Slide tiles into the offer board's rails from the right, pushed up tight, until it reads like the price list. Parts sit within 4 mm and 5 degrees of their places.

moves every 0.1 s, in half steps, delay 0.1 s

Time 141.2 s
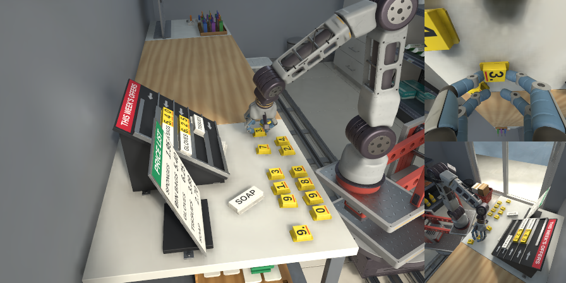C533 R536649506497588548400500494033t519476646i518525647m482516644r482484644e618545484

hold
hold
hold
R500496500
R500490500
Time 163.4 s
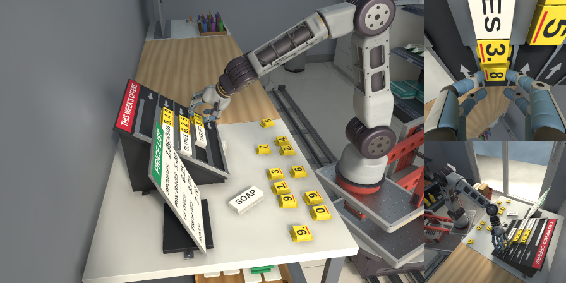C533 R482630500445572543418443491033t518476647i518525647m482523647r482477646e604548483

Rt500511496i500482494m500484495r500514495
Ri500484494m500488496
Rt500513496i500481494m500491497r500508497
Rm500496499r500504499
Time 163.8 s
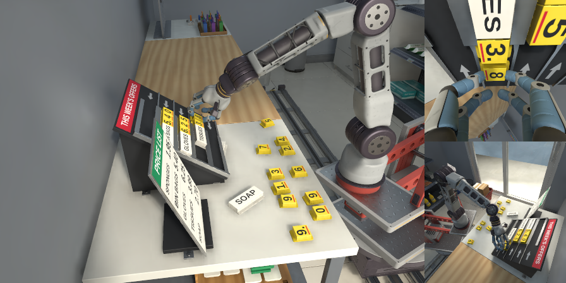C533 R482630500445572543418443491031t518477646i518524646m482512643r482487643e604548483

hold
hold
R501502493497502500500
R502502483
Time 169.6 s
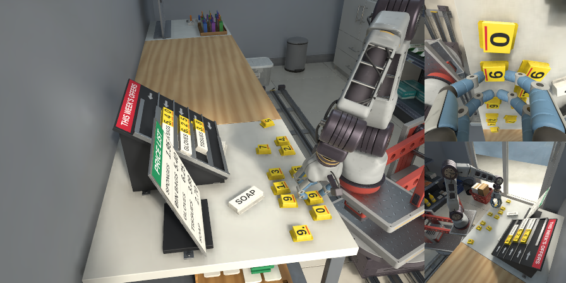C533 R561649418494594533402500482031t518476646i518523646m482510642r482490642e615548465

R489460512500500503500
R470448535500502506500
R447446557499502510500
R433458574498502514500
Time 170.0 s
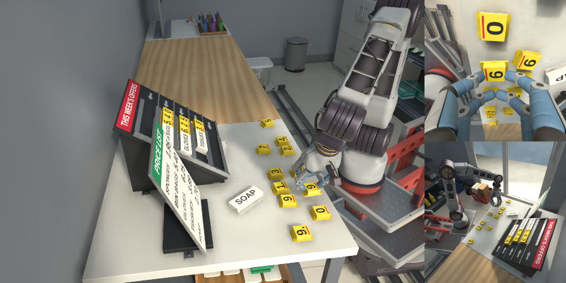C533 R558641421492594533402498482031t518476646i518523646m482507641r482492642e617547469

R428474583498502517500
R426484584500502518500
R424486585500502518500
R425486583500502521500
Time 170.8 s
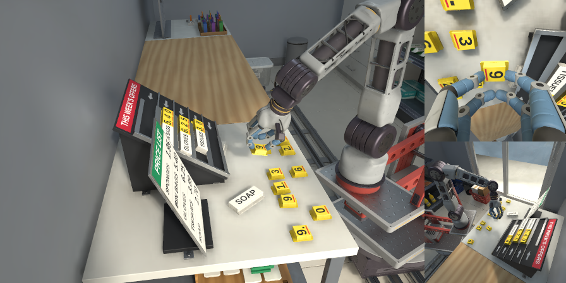C533 R527631456470590531405473487031t518476646i518523646m482507641r482492642e623545482

R425486583497502521500
R424486585497502521500
R424486585497502521500
R424488585499502520500
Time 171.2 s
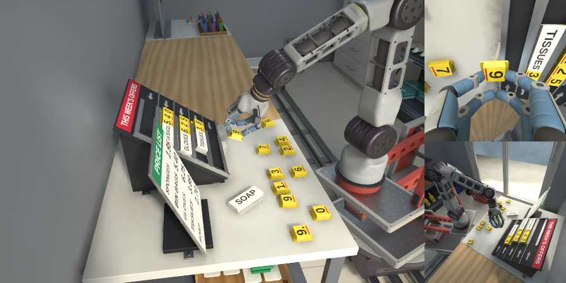C533 R511628473458586530409459489031t518476646i518523646m482507641r482492642e623545483

R424488585499502520500
R422490583498502517500
R424494577497502516500
R436504555498502511500
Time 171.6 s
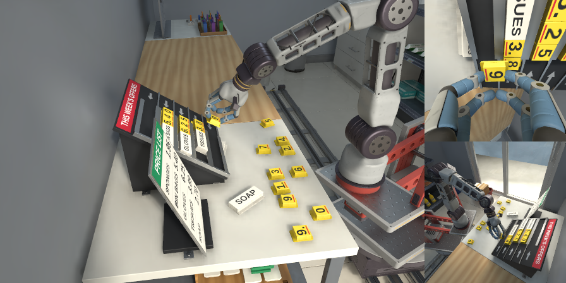C533 R495626491447580529415448491031t518476646i518523646m482507641r482492642e617546484

R454510534
R476510516500500503500
R490504505500500503500
hold
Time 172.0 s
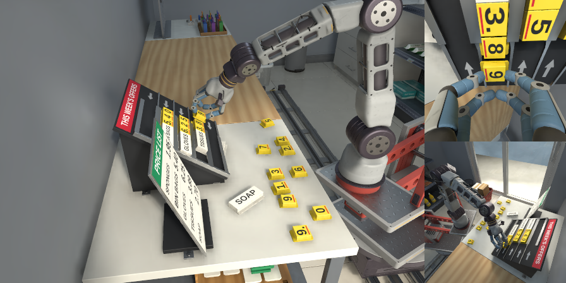C533 R485627500444578528418444492031t518476646i518523646m482507641r482492642e609547485

hold
R493512499502498501500
R486522501
R484522500
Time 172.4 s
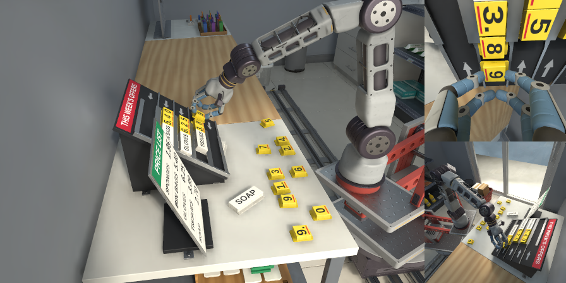C533 R484628500443577528419442492031t518476646i518523646m482507641r482492642e609547485

R491512498
R498506493
R501504487
R503504476
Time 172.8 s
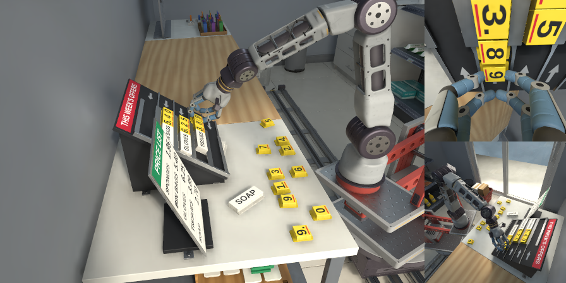C533 R482631499443577528419442491031t518476646i518523646m482507641r482492642e606548485

R503504466
R503502460
R504502461
R502504473
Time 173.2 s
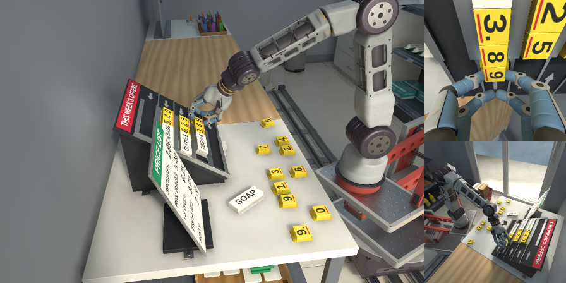C533 R483631493442577528419442491031t518476646i518523646m482507641r482492642e606548483

hold
hold
hold
R500502497t500506499i500491498
R502500494t500499500i500499500
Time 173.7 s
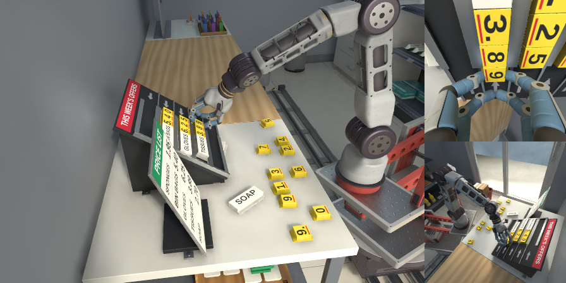C533 R483631490442577528419442491031t518477646i518523646m482507641r482492642e606548483

Ri500501500m500501500r500499500
hold
R501498498t500499500m500502500r500498500
R502496501i500501500m500502500r500498500
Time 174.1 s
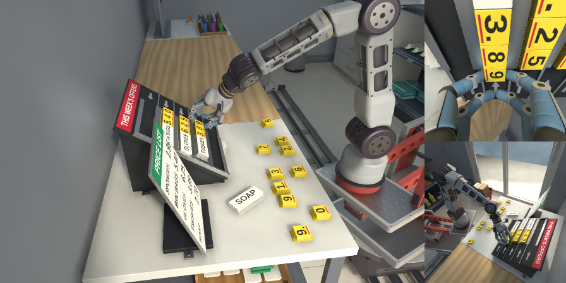C533 R483631489443577528419442491035t518475646i518526647m482508642r482492642e607547482

R500498518t500495500i500504500m500506501r500494501
R498502536t500494500i500506500m500514503r500486503
R505508536i500504500m500516504r500484504
R517514526t500499501i500501500m500514504r500486504
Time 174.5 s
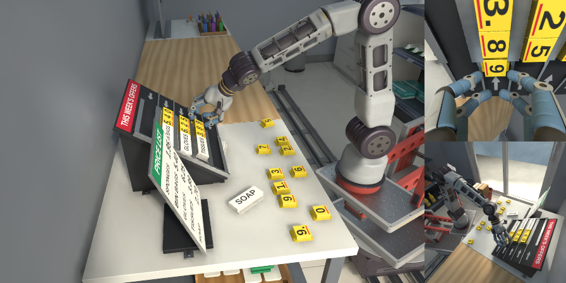C533 R483631494443577528419442491044t518470646i518530647m482517643r482483643e607547483

R526518512t500501500m500509502
R527520500r500495501
R520514483501500498500
R509506471
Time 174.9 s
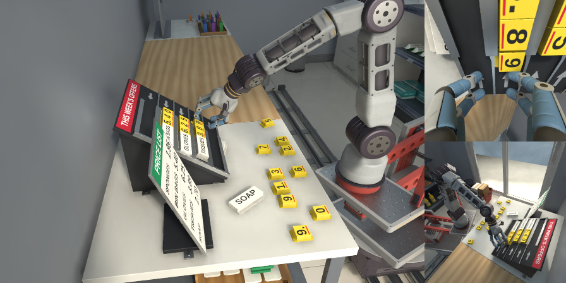C533 R488634496443577528419442491044t518470646i518530647m482528646r482472646e610547484

R505502467
R504500471m500501500
R501500477
R500500484
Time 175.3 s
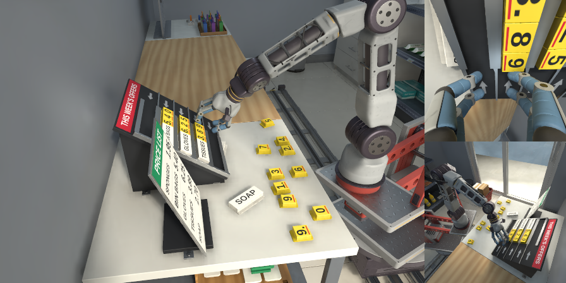C533 R490635490443577529419443491044t518470646i518530647m482529646r482471646e611547483

hold
R501500496
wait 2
R502498501500498500500t501496500i500504499m500504500r500496500
R502496504t501493500i500508499m500508500r500492500
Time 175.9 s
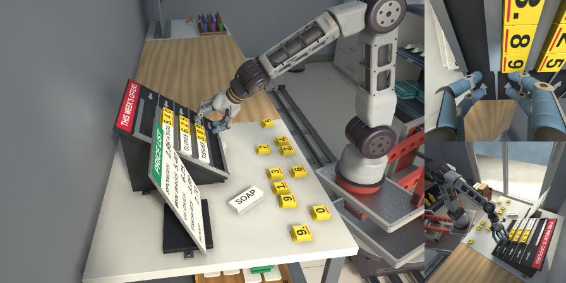C533 R490635489443577529418443492044t518470646i518530647m482529646r482471646e610547483

R511486499t500490500i500513499m500510500r500489500
R522478487498502499500i500513499r500492500
R535476459488508495500i500509500
R542484431481516491500i500501500
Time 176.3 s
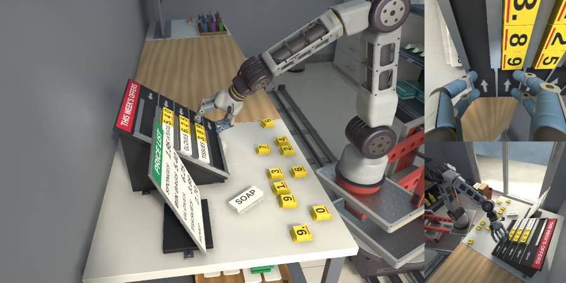C533 R492632488443577529418443492064t518461646i518541646m482538646r482461647e614546483

R542496412476522487500i500497501
R537508405473526485500
R533512404472528481500
R532512403472532481500
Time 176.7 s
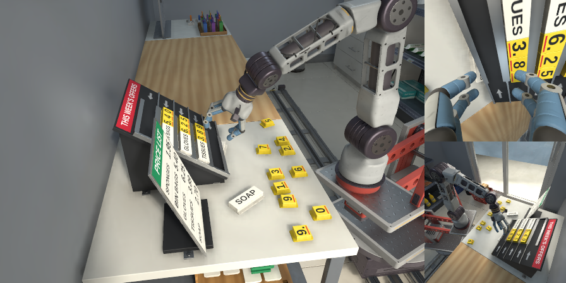C533 R501631471453585523415450513066t518460646i518542646m482540646r482460646e616546481

R532514403473534479500
R532514406472536478500
R532516406473536476500
R532516403476536476500
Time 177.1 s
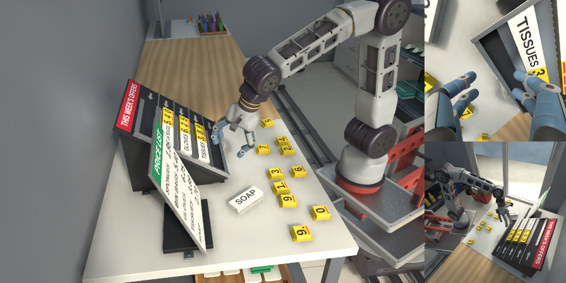C533 R508634451471594515415467542066t518459646i518541647m482540646r482460646e610547477

R532516403480536477500
R532518406483534477500
R531526410484530478500
R526534419487526481500
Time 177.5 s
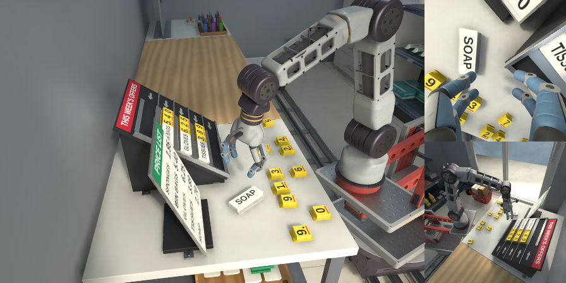C533 R515637433487599507425486564066t518459646i518541647m482540646r482460646e602550470

R517538444492518488500
R509536471495510493500
R504522490497504497500
hold
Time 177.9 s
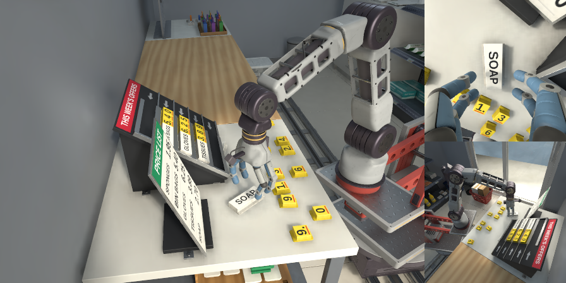C533 R520645418499600501436499577065t518459646i518541647m482540646r482460646e597552465

R500500500
hold
R500502500t500502500i500498500m500498500r500502500
R502514501t500505500i500495500m500495500r500505500
R503526503500502500500t500509500i500491500m500491500r500509500
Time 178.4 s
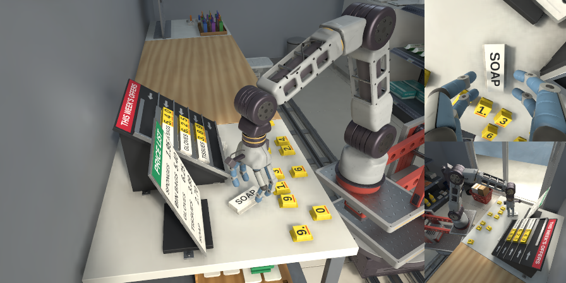C533 R520646417500600500436500577065t518460646i518541647m482540646r482460646e596552464

R500526503t500510500i500489500m500489500r500511500
R499518502t500511500i500488500m500489500r500512500
R500510500t500511500i500488500m500488500r500512500
Rt500511500i500488500m500489500r500511500
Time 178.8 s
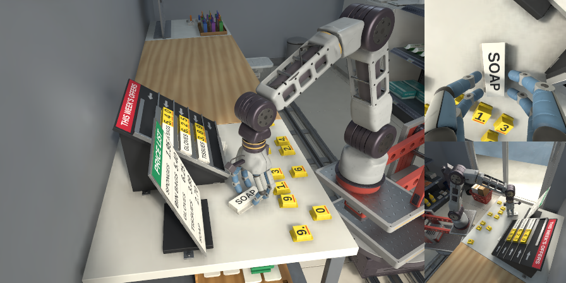C533 R520650418500600500437500577043t518471646i518530647m482529646r482471647e595553464

Rt500502499i500496499m500496499r500504499
Rt500505498i500490497m500490497r500509497
Rt500510496i500484494m500484494r500516494
hold
hold
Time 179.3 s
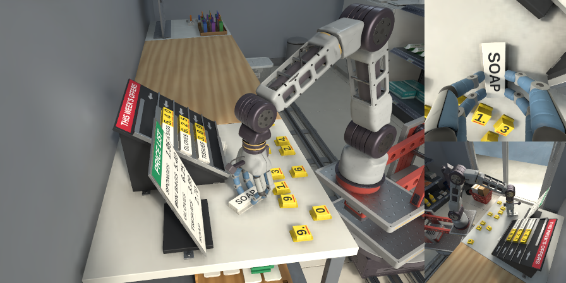C533 R520651418500600500437500577031t518476646i518523646m482523646r482477646e595553464

R500496500
R500488500
R500472500500498500500
R499454504499494502500
R496430523499488507500
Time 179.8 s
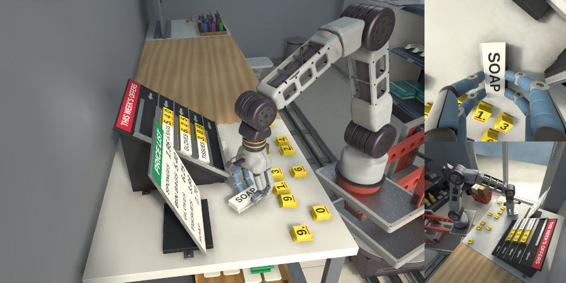C533 R520648418500600500436500577031t518476646i518523646m482523646r482477646e596553464

R490416545499480513500
R482432572501474517500
R477462597503470518500
R475484608503468521500
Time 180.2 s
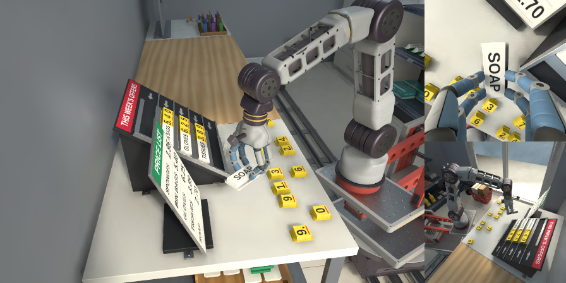C533 R518633426492600499427495568031t518476646i518523646m482523646r482477646e604549471

R474496612504468522500
R474504612506466524500
R474506612507464525500
R474504612510464525500
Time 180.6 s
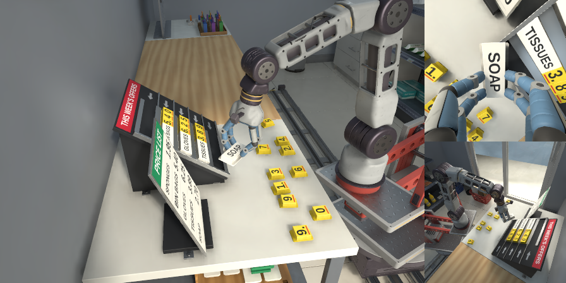C533 R512632449477597497415481549031t518476646i518523646m482523646r482477646e613546480

R474504612510466525500
R472504611513466525500
R474504612513468525500
R474504612514470523500
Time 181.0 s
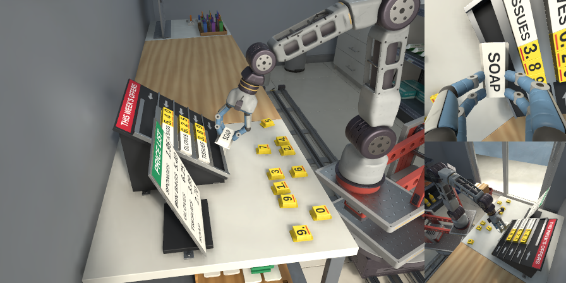C533 R506633473461592495410463524031t518476646i518523646m482523646r482477646e620545484

R472504614516472522500
R471508610515474519500
R470512604514478517500
R471516579509484514500
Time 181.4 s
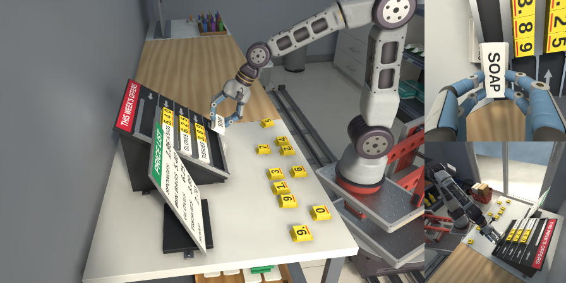C533 R500634496449586494414449502031t518476646i518523646m482523646r482477646e619545487

R475520550506492508500
R486514522505496504500
hold
hold
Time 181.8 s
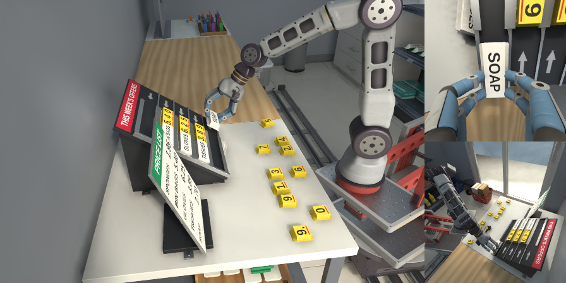C533 R495637508443582494418443493031t518476646i518523646m482523646r482477646e614546490

hold
hold
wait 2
R500500497
hold
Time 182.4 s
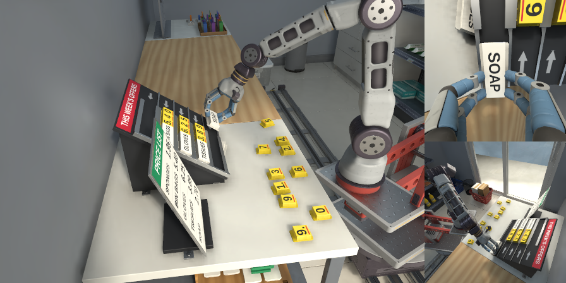C533 R495637508443582494418443492031t518476646i518523646m482523646r482477646e614546490

hold
hold
R492508501
R486518501
R487520499498498499500
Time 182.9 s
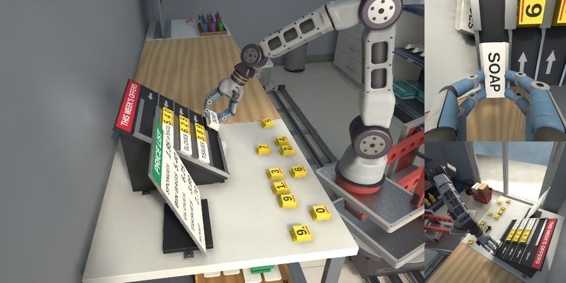C533 R494637508443582494418443492031t518476646i518523646m482523646r482477646e613546490

R491512498
R497506495
R502502489
R504502477
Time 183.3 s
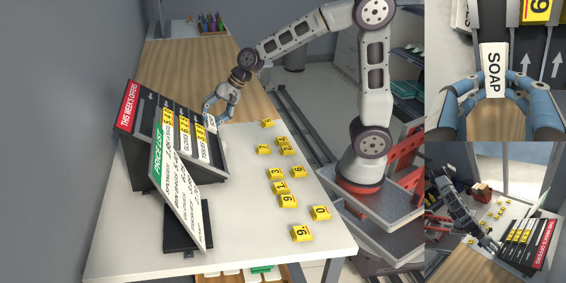C533 R492640507444582493418443492031t518476646i518523646m482523646r482477646e610547491

R503500466
R504500456
R505500449
R505500449
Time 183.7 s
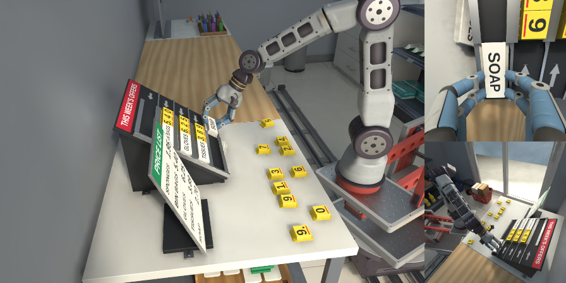C533 R493640501444582493418443492031t518476646i518523646m482523646r482477646e612546489

R504500456
R504500474
R501500490
hold
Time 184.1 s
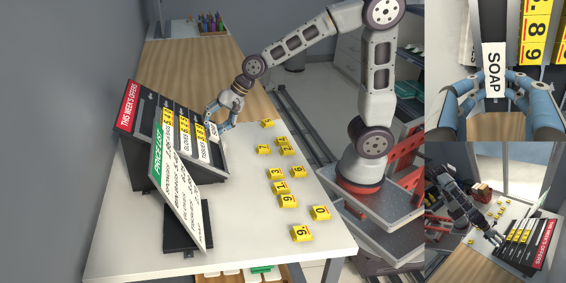C533 R494640492444582493418443492031t518476646i518523646m482523646r482477646e614546487

R500500500
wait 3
R499500502
hold
hold
R500502500
hold
R501500498t500505499i500493498m500493498r500508498
R501500496t500499500i500499500m500499500r500500501
